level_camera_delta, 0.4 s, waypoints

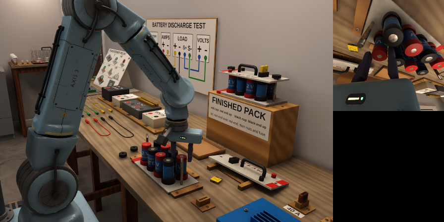R 29 387 798, -1 100 0, -97 0 23, 38. Camera 467, 0 29 96, 100 0 0

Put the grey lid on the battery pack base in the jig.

R554469506501475505496
